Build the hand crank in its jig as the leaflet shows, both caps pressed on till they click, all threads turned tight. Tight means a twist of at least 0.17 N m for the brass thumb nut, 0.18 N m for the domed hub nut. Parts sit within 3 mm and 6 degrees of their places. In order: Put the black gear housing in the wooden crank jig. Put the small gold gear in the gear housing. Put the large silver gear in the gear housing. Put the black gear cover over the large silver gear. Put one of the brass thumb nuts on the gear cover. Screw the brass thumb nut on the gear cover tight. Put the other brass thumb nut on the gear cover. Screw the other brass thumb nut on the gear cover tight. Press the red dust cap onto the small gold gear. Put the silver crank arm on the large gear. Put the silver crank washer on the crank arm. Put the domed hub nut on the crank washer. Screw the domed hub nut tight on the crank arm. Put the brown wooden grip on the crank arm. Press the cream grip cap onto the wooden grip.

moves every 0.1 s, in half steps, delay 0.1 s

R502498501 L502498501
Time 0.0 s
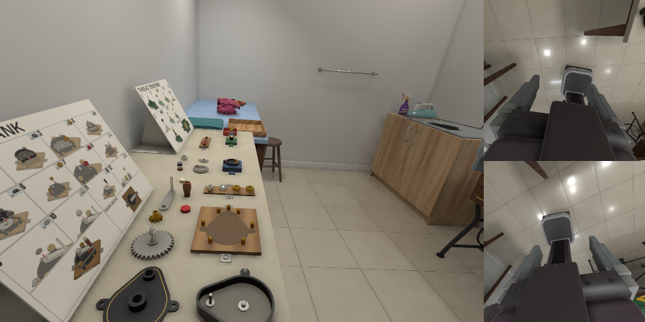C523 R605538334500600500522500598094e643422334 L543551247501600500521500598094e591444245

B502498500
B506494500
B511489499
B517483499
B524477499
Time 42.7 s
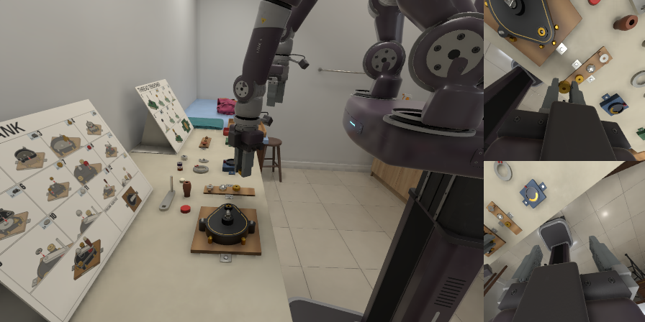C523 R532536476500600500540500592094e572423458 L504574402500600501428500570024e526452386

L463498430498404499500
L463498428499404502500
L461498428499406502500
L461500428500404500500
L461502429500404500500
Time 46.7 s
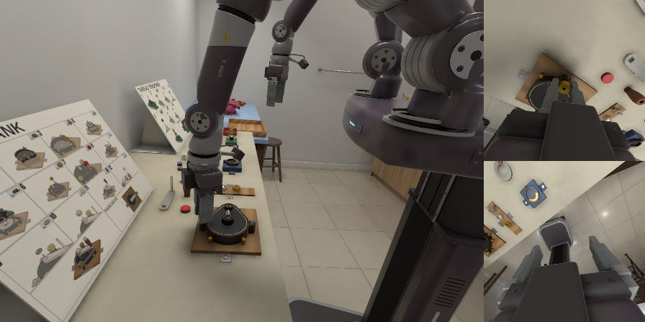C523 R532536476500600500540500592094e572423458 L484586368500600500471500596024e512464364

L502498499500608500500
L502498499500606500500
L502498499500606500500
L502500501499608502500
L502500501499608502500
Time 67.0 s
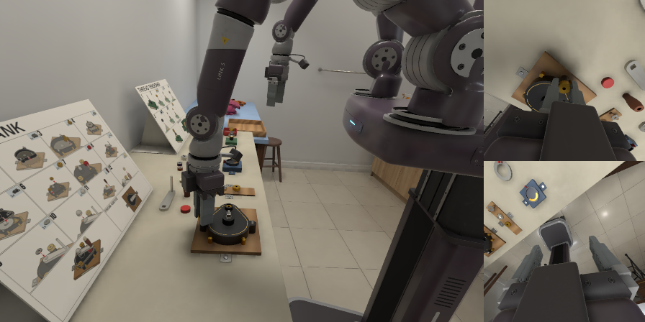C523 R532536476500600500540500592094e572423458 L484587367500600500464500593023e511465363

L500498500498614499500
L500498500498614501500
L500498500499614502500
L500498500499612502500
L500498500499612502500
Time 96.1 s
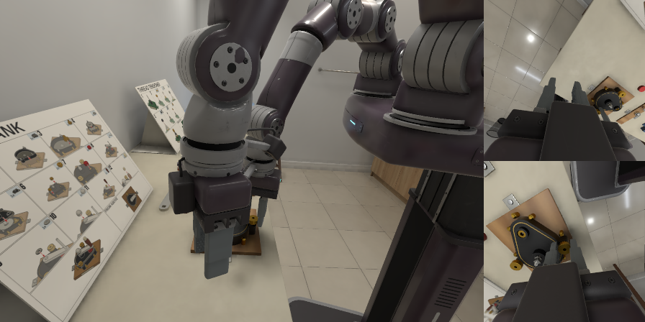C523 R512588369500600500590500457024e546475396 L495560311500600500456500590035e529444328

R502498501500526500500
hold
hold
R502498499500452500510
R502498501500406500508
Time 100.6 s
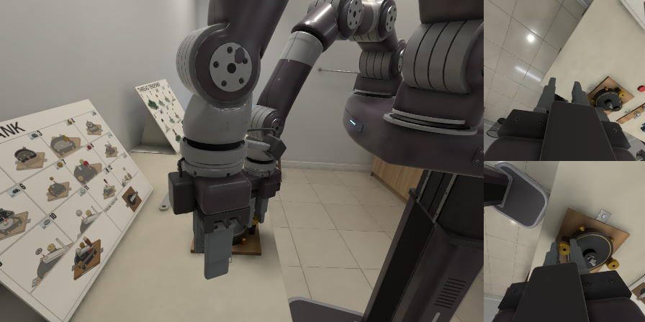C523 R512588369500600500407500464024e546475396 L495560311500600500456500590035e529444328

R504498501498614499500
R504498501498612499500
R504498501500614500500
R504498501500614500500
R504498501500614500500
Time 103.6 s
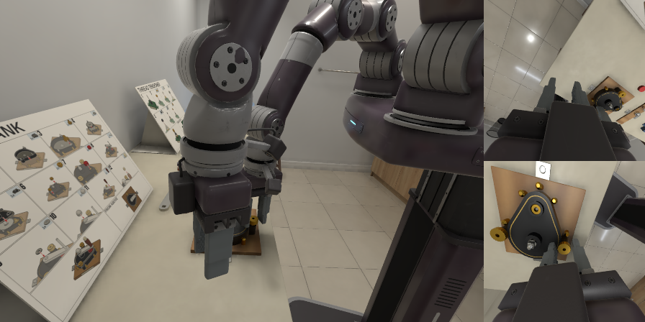C523 R513588369500600500581500558032e546475397 L495560311500600500456500590035e529444328

R504498501500386500500
R504498501500386500500
R501498502500388500500
R501498502500388500500
R501498502500386500500
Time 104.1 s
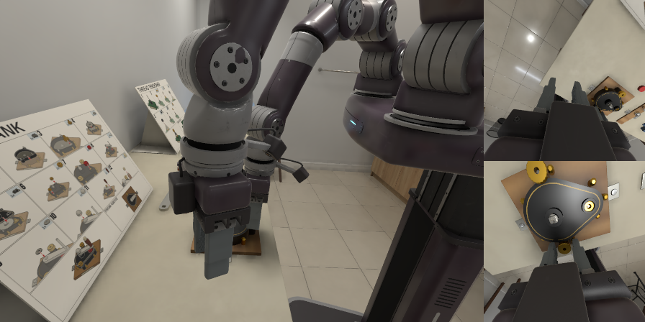C523 R513588369500600500491500600032e546475397 L495560311500600500456500590035e529444328

R504498501500386500500
R504498501500386500500
R502498501499388502500
R501498502501388502500
R501498502502386501500
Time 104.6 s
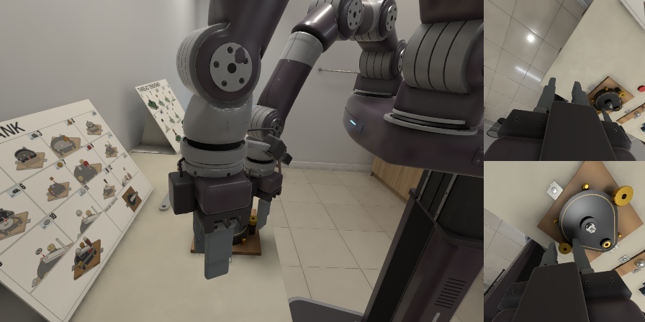C523 R513588369500600499410500543032e547475397 L495560311500600500456500590035e529444328

R504498501500386500500
R502498501500386500500
R501498502500388500500
R501498502500386500500
R504498501499386502500
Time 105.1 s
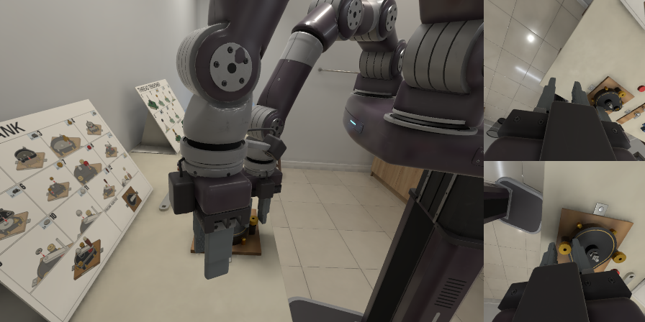C523 R513588369500600500417500444032e546475397 L495560311500600500456500590035e529444328

R504498501499388502500
R502498501502388501500
R501498502502386501500
R501498502500386500500
R501498502500396500500
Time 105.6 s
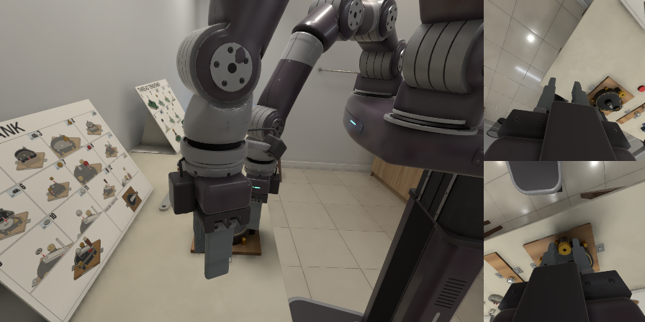C523 R513588369500600500507500400032e547475396 L495560311500600500456500590035e529444328

R502498501500432500500
hold
hold
hold
R501498502500546500468
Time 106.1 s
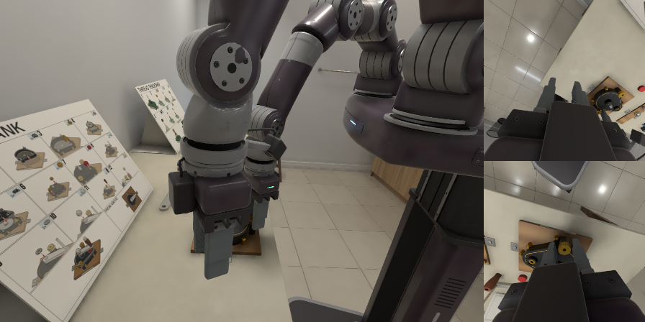C523 R513588369500600500546500411032e547475396 L495560311500600500456500590035e529444328

R501500502498592499500
R503500503498612501500
R503500503499614502500
R503500505500614500500
R503500505500614500500
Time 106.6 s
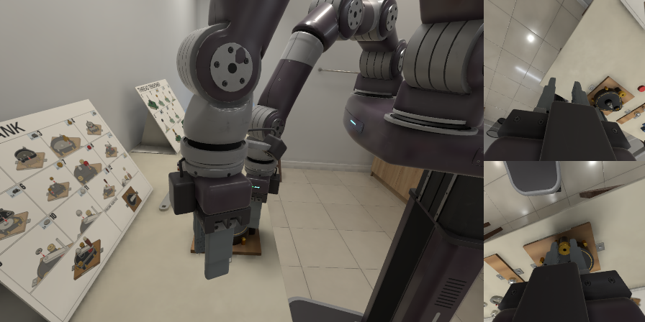C523 R513588369499600500464499407023e547475397 L495560311500600500456500590035e529444328

R503500505500612500500
R503500505500612500500e495498497 Le501502498
R503500505500614500500
R503500505498614499500
R503500505498612499500
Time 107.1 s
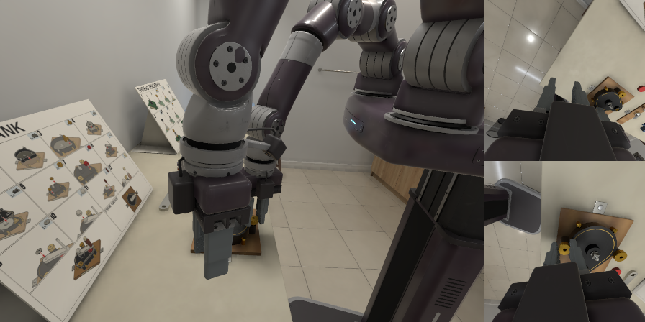C523 R513588369499600500401499484023e546475396 L495560311500600500456500590035e529444328

R503500505500614500500
R503500505500612500500
R503500505500614500500
R503500505500614500500
R503500503500614500500
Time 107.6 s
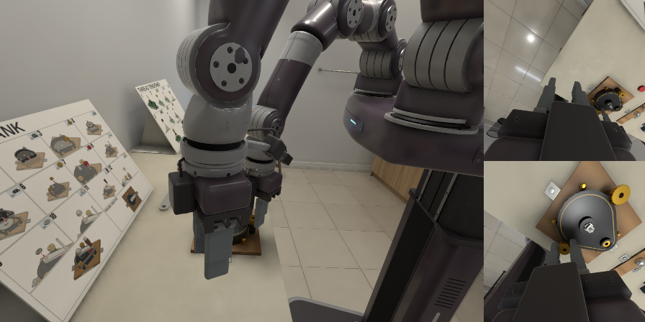C523 R512588369499600500436500577023e546475396 L495560311500600500456500590035e529444328

R503500503498614499500
R503500503498612499500
R503500503498614499500
R503500503500614500500
R503500503500614500500
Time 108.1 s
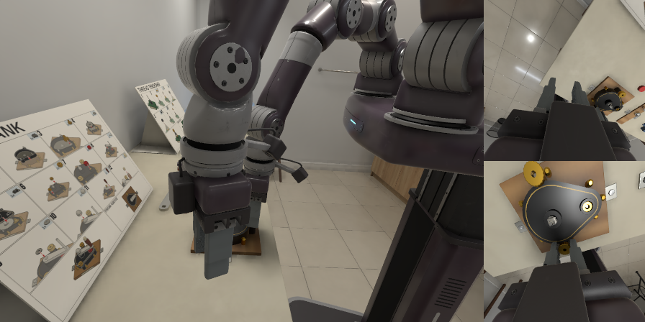C523 R512588369499600500535500594023e546475396 L495560311500600500456500590035e529444328

R503500503498614499500
R503500503498612499500
R503500503500612500500
R503500503500612500500
R504500501500614500500
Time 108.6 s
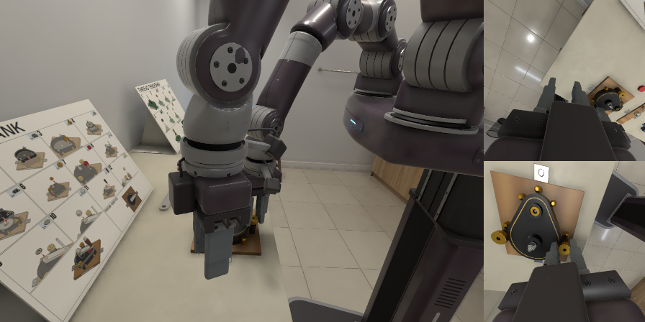C523 R513588370500600500598500517023e546475397 L495560311500600500456500590035e529444328

R504500501500614500500
R502500501500606500500
R501500502500566500500
R501500502500526500500
hold
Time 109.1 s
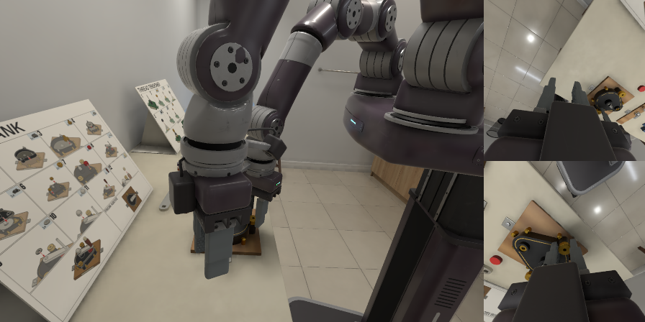C523 R513588370500600500580500440023e546475397 L495560311500600500456500590035e529444328

hold
R501498502500500500500
hold
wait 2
R501498502500452500510
R501500502500404500509
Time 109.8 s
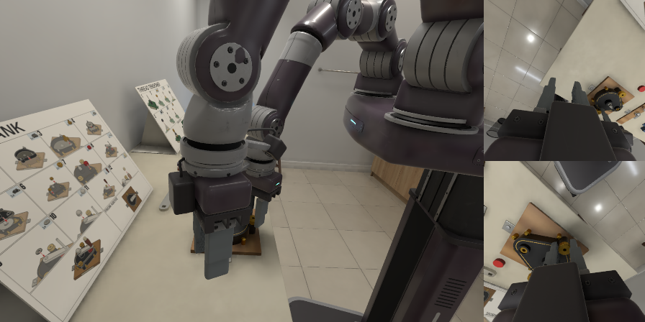C523 R513588370500600500581500442028e546475397 L495560311500600500456500590035e529444328

R502500501500386500500
R502498501500386500500
R502496501499386502500
R502498501500386500500
R504498501500386500500
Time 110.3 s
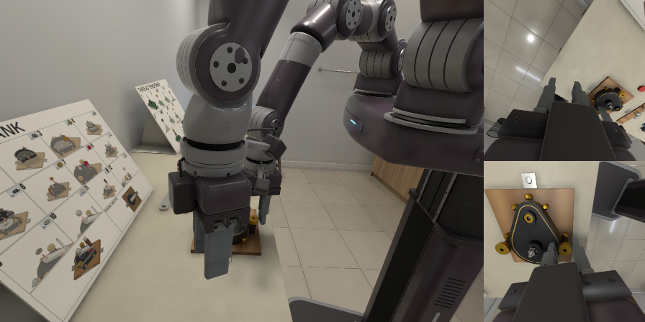C523 R513588370499600500592501540032e546475397 L495560311500600500456500590035e529444328

R502498501500388500500
R501498502500388500500
R501498502500386500500
R502498501500386500500
R504498501500386500500
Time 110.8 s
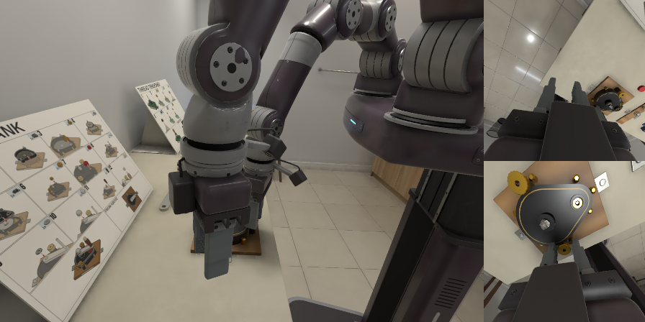C523 R512588370500600500512500599032e546475397 L495560311500600500456500590035e529444328

R504498501500386500500
R501498502502386501500
R501498502502386501500
R502498501500386500500
R502498501500386500500
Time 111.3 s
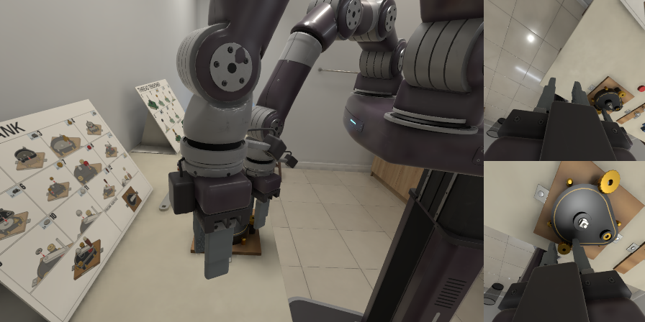C523 R513588370500600500420500561032e546475397 L495560311500600500456500590035e529444328

R501498502500388500500
R503498503500388500500
R504498501500386500500
R504498501499384502500
R502498501499386502500
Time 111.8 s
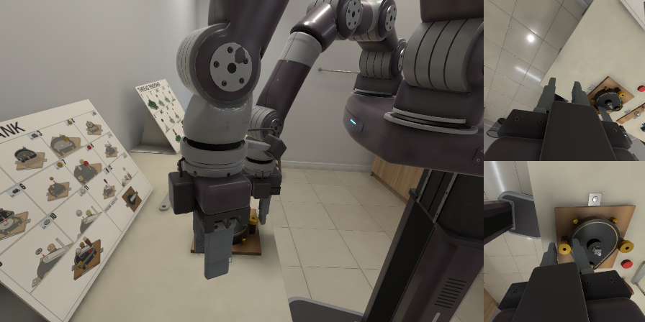C523 R513588370500600500407500462032e546475397 L495560311500600500456500590035e529444328

R501498502500386500500
R501500502500388500500
R501500502500388500500
R502498501499388502500
R502496501499386502500
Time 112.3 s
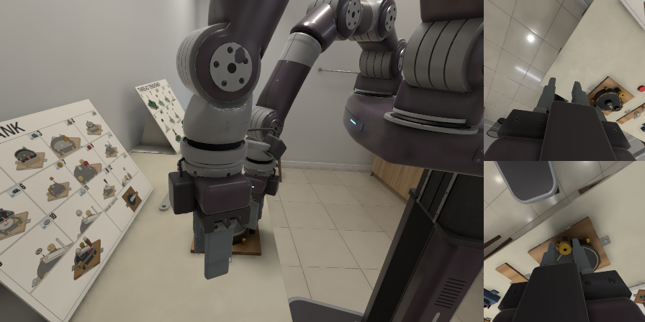C523 R513588370500600500486500401032e546475397 L495560311500600500456500590035e529444328

R504498501500394500500
R504498501500432500500
R502498501500474500500
hold
hold
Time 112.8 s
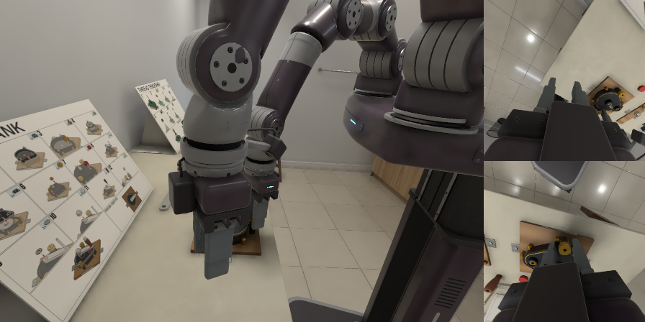C523 R513588369500600500546500411032e546475397 L495560311500600500456500590035e529444328

R501498502500548500468
R501498502500594500500
R501498502499614502500
R504498501499612502500
R504498501500614500500
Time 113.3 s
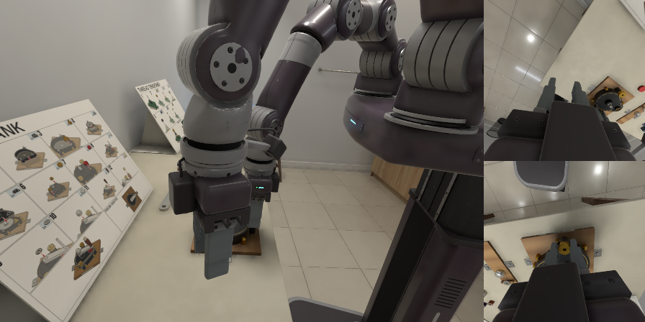C523 R513588370499600500483500401023e546475397 L495560311500600500456500590035e529444328

R504498501498614499500
R504498501500614500500
R504498501500614500500
R502498501500612500500
R502498501498614499500
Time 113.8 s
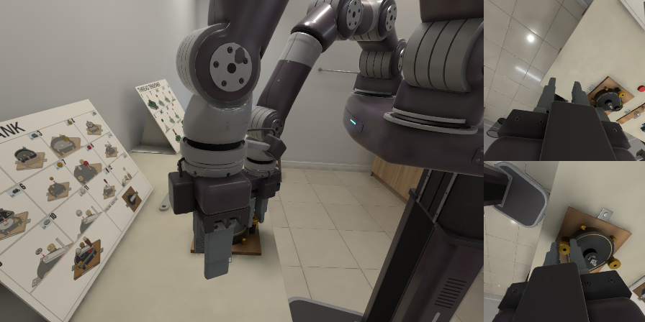C523 R513588370500600500407500464023e546475397 L495560311500600500456500590035e529444328

R502498501498614499500
R502498501500614500500
R502498501500614500500
R502498501500614500500
R502498501498614501500
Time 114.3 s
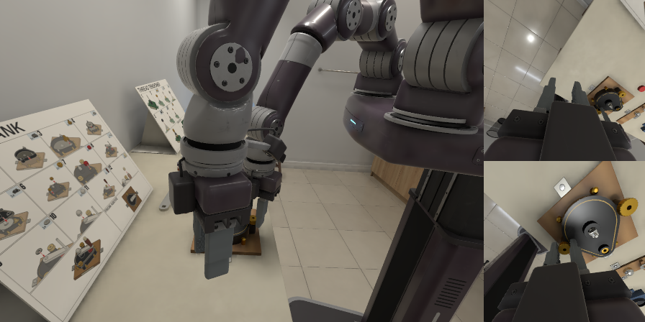C523 R513588370500600500422500563023e546476397 L495560311500600500456500590035e529444328

R502498501498614501500
R502498501500612500500
R502498501500614500500
R502498501498614499500
R501498502498612501500
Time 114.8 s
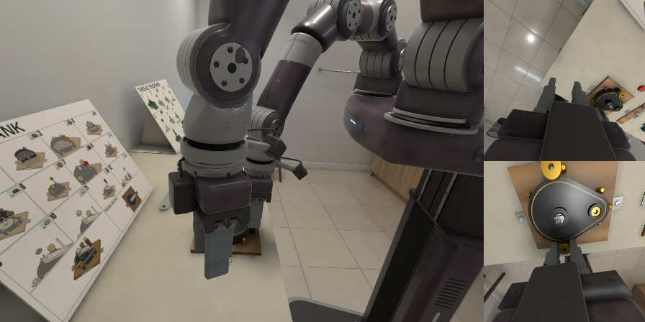C523 R513588370500600500515500599023e546476397 L495560311500600500456500590035e529444328

R501498502499614502500
R501498502500614500500
R501498502500614500500
R501498502500614500500
R501498502499614502500
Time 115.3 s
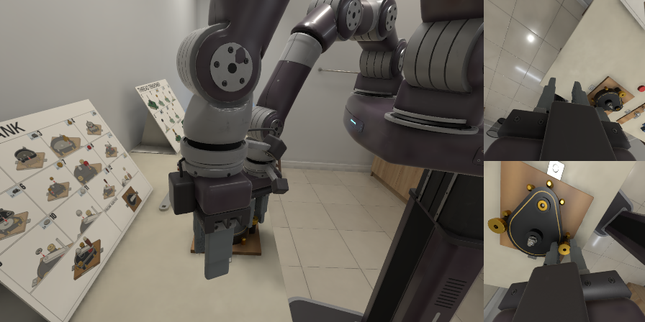C523 R513588370500600500593500537023e546476397 L495560311500600500456500590035e529444328

R501498502499614502500
R501498502499614502500
R501498502500604500500
R501498502500568500500
hold
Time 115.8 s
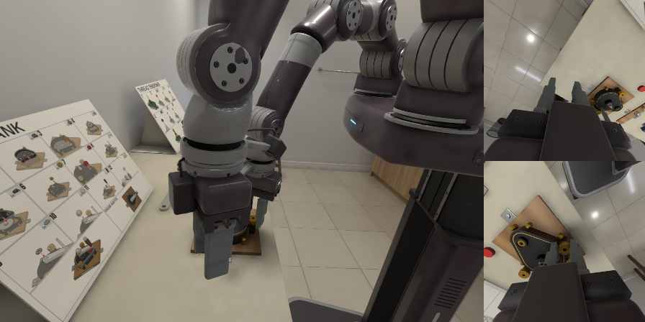C523 R513588370500600500582500443023e546476397 L495560311500600500456500590035e529444328

R501498502499504502500
hold
hold
R503498503500456500510
R503498503500412500509
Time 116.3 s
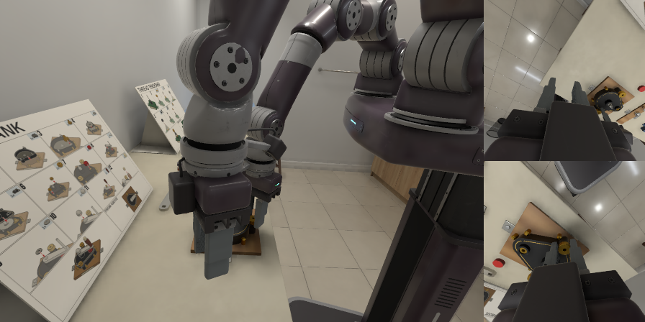C523 R513588370500600500581500441023e546476397 L495560311500600500456500590035e529444328

R501498502500392500500
R502498501502392501500
R504498501502392501500
R504498501500394500500
R502498501500394500500
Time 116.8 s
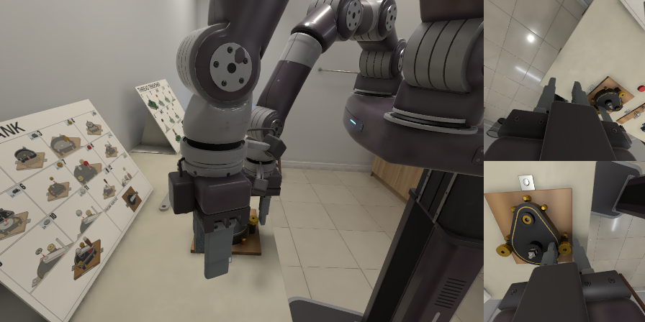C523 R513588370500600500594500534032e546476397 L495560311500600500456500590035e529444328

R501498502500394500500
R503498503500392500500
R504498501500392500500
R502500501500392500500
R502500501500392500500
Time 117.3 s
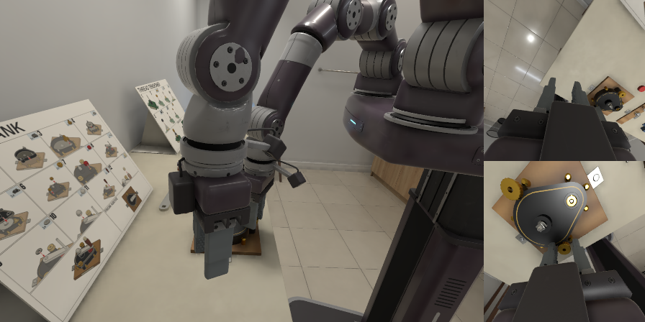C523 R513588370499600500524500597032e546476397 L495560311500600500456500590035e529444328

R501498502500392500500
R501498502500394500500
R504498501502392501500
R504498501502392501500
R502498501500392500500
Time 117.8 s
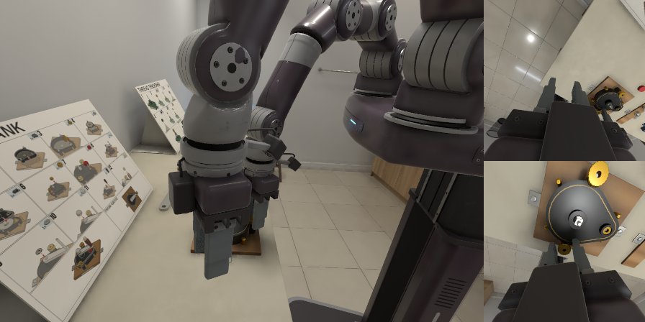C523 R513589370500600500432500573032e546476397 L495560311500600500456500590035e529444328

R501498502500394500500
R501498502500394500500
R504498501500392500500
R504498501500392500500
R502498501499394502500
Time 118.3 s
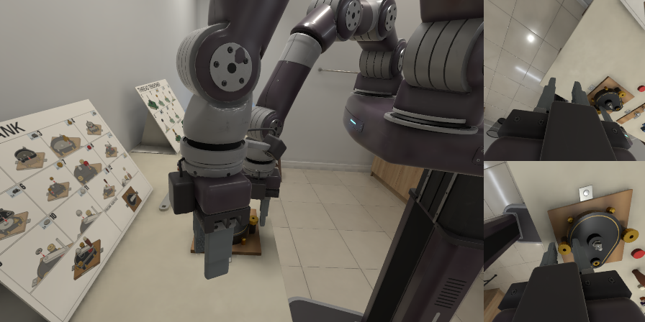C523 R513589370500600500401500484032e546476397 L495560311500600500456500590035e529444328

R501498502499394502500
R501498502500392500500
R501498502502392501500
R502498501500398500500
R504498501500436500500
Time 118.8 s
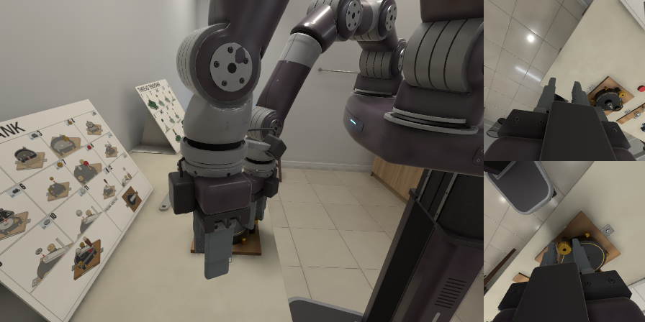C523 R513588370500600500459500409032e546476397 L495560311500600500456500590035e529444328

hold
hold
hold
R502498501499544502468
R502498501499588502500
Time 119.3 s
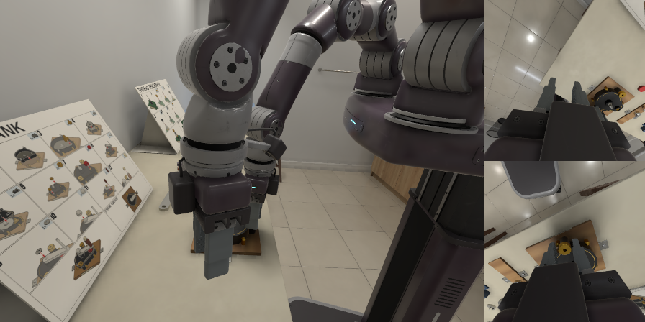C523 R513588370500600500474500404032e546476397 L495560311500600500456500590035e529444328

R501498502500606500500
R501498502498606499500
R501498502498610499500
R501498502500608500500
R501498502500608500500
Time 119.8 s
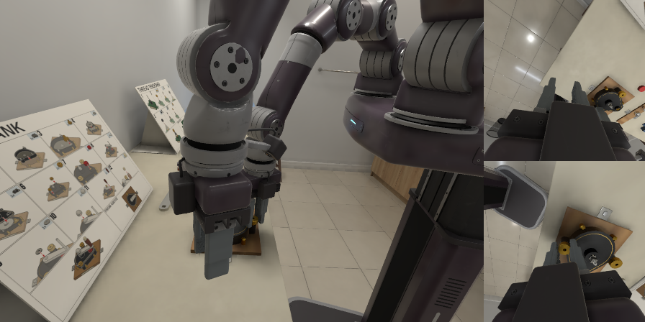C523 R513588370500600500406500467023e546476397 L495560311500600500456500590035e529444328

R502498501500608500500
R502498501500608500500
R502498501500608500500
R502498501499608502500
R502498501499608502500
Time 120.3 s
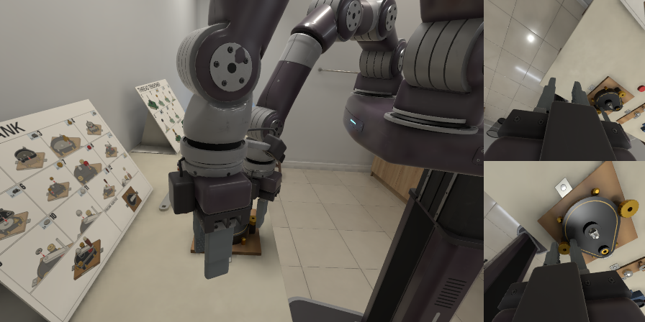C523 R513588370500600500421500561023e546476397 L495560311500600500456500590035e529444328

R502498501498606499500
R502498501498606499500
R502498501500608500500
R502498501499608502500
R502498501499608502500
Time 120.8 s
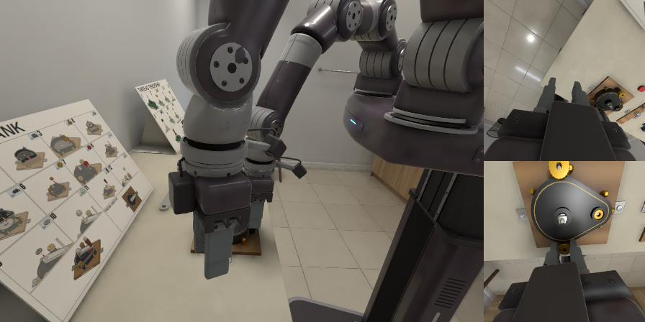C523 R513589370500600500506500600023e546476397 L495560311500600500456500590035e529444328

R502498501498608499500
R502498501498606499500
R502498501499606502500
R502498501499608502500
R502498501499608502500
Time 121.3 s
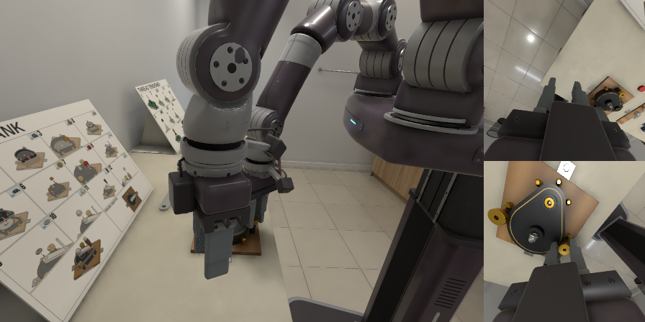C523 R513589370500600500586500550023e546476397 L495560311500600500456500590035e529444328

R502498501498610499500
R502498501500478500500
R503498503
hold
hold
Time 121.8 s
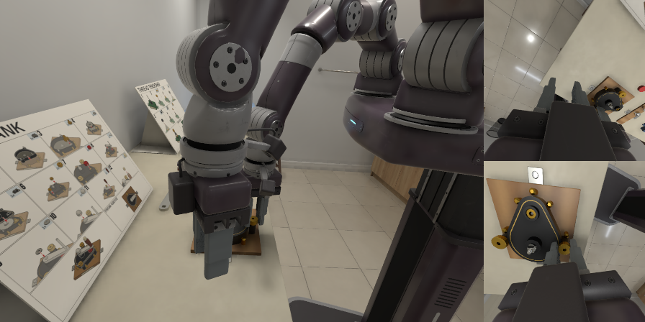C523 R512589369500600500595500532023e546476397 L495560311500600500456500590035e529444328

hold
R503498503500526500500
R503498505500548500500
R505498505500540500500
hold
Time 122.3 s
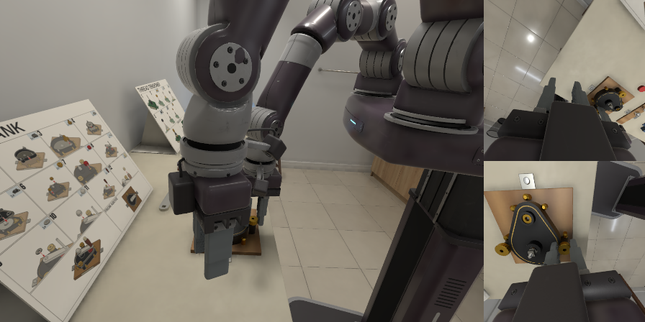C523 R512589369500600500599500511023e546476397 L495560311500600500456500590035e529444328

hold
hold
R503498503500500500500
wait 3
R503498503500500500511
hold
hold
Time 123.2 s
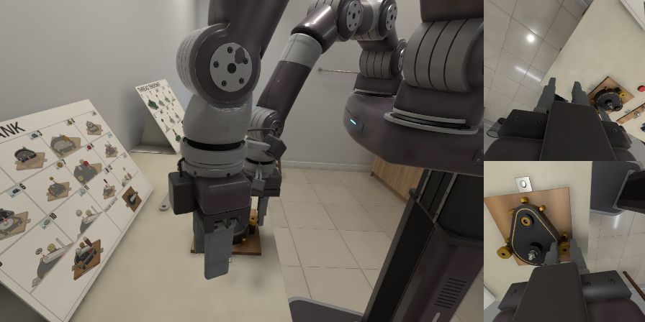C523 R513589370500600500600500510034e546476397 L495560311500600500456500590035e529444328

hold
hold
hold
R502470501500502500500 L495504526500506500508
R504442507500500500500 L485510554500514500500
R508428533500486500500 L477516579500522500500
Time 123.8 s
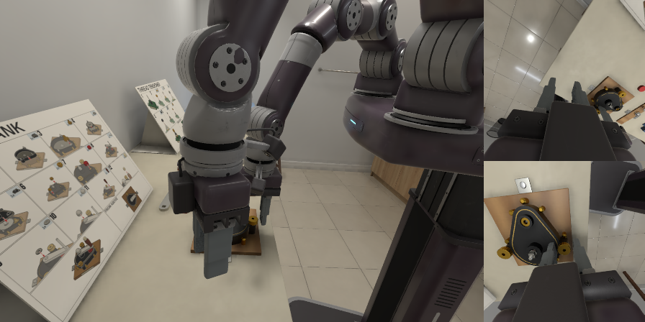C523 R513585370500600500600500509034e547471398 L494561314500600500459500591042e527445331

R512436563500470500500 L471518594500526500500
R516452587500458500500 L469520601499526502500
R517470600501450498500 L469520599501526502500
R518478609502446499500 L471522600502528501500
R518480609502446499500 L469522599502528501500
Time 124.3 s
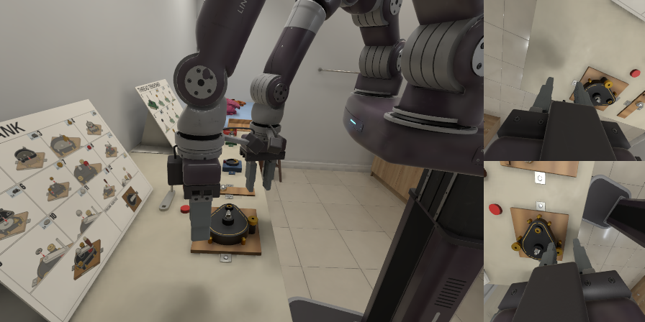C523 R516572389500600499591501541034e549455411 L486567338500600499481501598043e520450346

R519480607502448501500 L469520599502528501500
R518480609502448501500 L469520599501528502500
R520480611502446499500 L469520601501528502500
R520480609502446499500 L469520601502526501500
R520482609502446499500 L469522601502526501500
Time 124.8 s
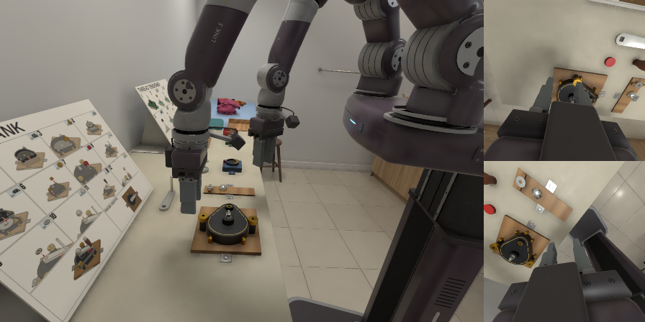C523 R521567417500600499561501579034e550445428 L477573364500600499507501600043e514458362

R518482609502446501500 L470522597501528502500
R518480610502446499500 L470528597501528502500
R519480607502448499500 L471532592502524501500
R517484590502456499500 L479538569502518501500
R513488568502468501500 L489540541502512501500
